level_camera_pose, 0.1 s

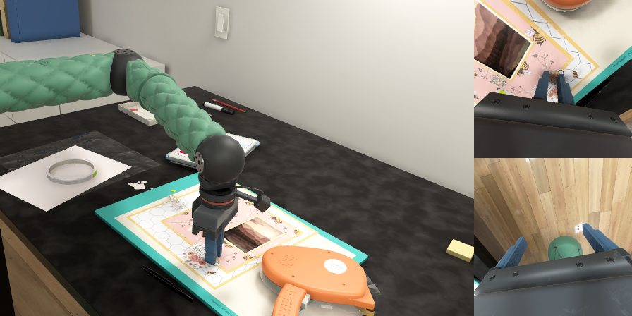R -309 429 129, 0 100 0, -71 0 -71, 110. L -2 580 758, 0 100 0, -38 0 -93, 17. Camera 603, 3 44 90, 100 -8 0
R423607282500600500429500429110 L499645440500600500462500407017

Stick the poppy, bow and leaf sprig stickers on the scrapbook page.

L499644439500600500462500407017
